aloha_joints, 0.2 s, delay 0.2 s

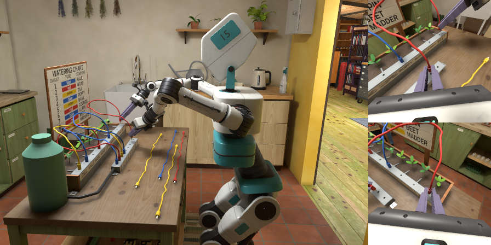R joints 109 58 -111 82 109 -41 -11, 672 -309 121, 63 36 -69, 49 -87 0, 12. L joints 117 9 -123 99 52 -30 83, 567 -110 85, 59 -51 -63, -66 -75 0, 12. Torso joints 234. Base. Camera 242 1375 570, 3 -96 -27, -100 -4 1
[2.033, 0.164, -2.146, 1.733, 0.911, -0.518, 1.441, 0.09, 1.902, 1.010, -1.932, 1.425, 1.902, -0.719, -0.200, 0.09, 0.234, 0.000, 0.000, 0.000]

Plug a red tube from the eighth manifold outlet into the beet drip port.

[2.015, 0.165, -2.143, 1.736, 0.879, -0.533, 1.453, 0.00, 1.890, 1.011, -1.936, 1.430, 1.888, -0.700, -0.192, 0.00, 0.234, 0.000, 0.000, 0.000]
